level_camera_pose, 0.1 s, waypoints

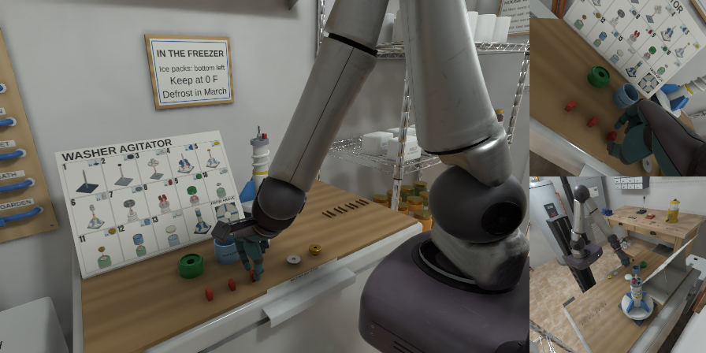R -41 393 534, 6 100 3, -54 1 84, 13, tips 15 27 124, 15 67 126, 7 43 74, -10 40 66, -21 39 59. Base. Camera 432, -1 33 95, 100 4 0
R490598383506600503446501584013t500500500i500500500m500500500r500500500l500500500 B500500500

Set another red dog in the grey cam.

R490598383506600503446500584013t500499500m500500499l500500499 B499500500
